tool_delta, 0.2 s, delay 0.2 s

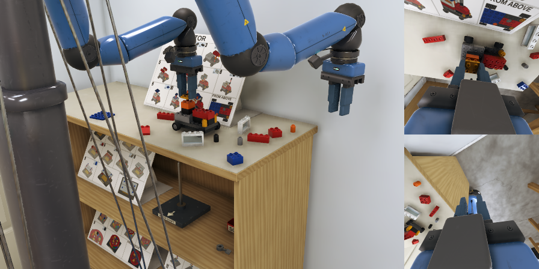R 344 327 999, 0 100 0, 56 0 -83, 24. L -56 343 1241, 0 100 0, 76 0 -64, 31. Base. Camera 458, -1 36 93, 100 3 0

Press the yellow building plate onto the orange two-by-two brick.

R500500500 L500500507500500500470 B500500500
